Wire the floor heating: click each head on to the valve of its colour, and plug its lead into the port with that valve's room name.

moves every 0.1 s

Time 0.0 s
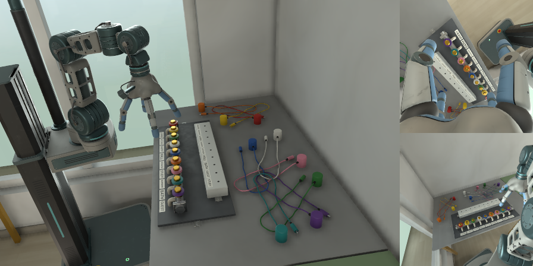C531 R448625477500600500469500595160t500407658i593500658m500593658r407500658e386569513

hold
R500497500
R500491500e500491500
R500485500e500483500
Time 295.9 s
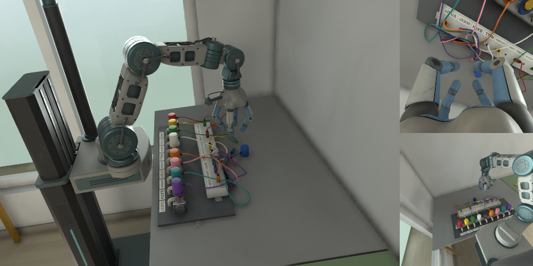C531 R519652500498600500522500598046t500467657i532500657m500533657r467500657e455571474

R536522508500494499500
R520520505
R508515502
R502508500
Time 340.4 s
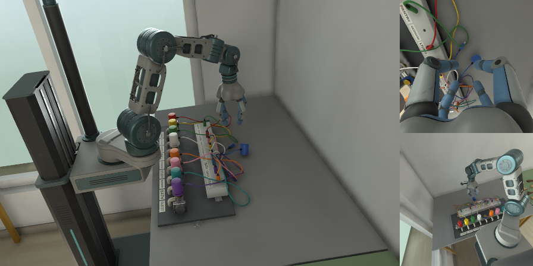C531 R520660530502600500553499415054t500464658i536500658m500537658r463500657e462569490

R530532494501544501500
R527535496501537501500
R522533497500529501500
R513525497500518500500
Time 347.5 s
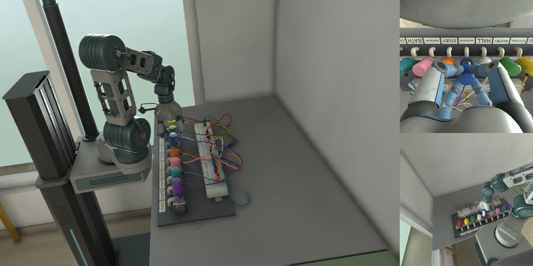C531 R458667517501600500563499578027t500479656i522500657m500526657r476500657e429563463

Ri455501464m499452462r546501463
Ri455501464r546501463
R500502500i455501464r546501463
R499507500i455501464m499452462r546501463
R498511500i455501464m499452462r546501463
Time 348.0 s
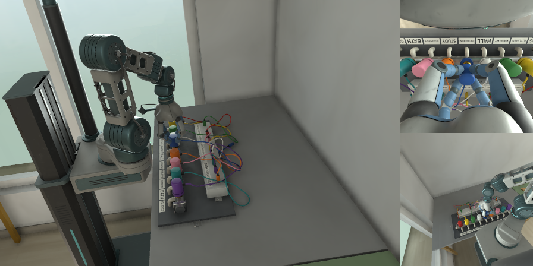C531 R458668516500600500563499578027t500479656i522500657m500526657r476500657e429563463

R498514501i455501464m499452462r546501463e501500511
R499514500i455501464m499452462r546501463e501500512
R499513500i455502464m499452462r546501463e502501511
R499513500i455502464m499452462r546502463e502501509
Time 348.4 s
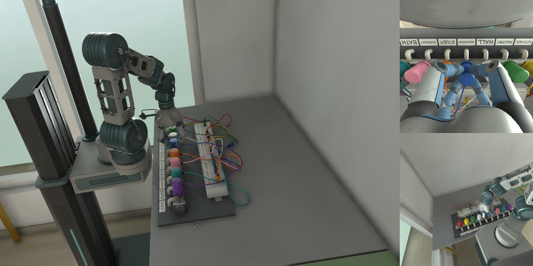C531 R458674517501600500563499577027t500479656i522500657m500526657r476500657e430563468

R498513500t500530482i455502464m499452462r546502463e503502510
R498513500t500531479i454500463m500453464r545500465e503502510
R499515500
R499516500
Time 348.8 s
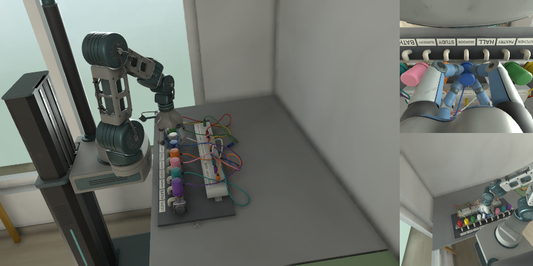C531 R457675517502600501563498577027t500479656i522500657m500525657r476500656e429563469

hold
hold
R499513500t500524486i463500475m500462476r536500477
R499510500t500509496i486500494m500486494r513500494
R499506500t500499500i501500500m500501500r499500500
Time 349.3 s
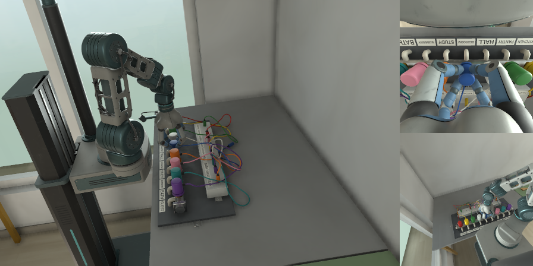C531 R457675517502600501563498577028t500479656i522500657m500526657r475500656e429563469

R500501500t500497500i503500500m500503500r497500500
R501492500499501502500t500495500i505500500m500505500r496500500
R504481501500503501500t500492501i509500500m500506500r493500501
R511466503500509500500t500493501r493500501
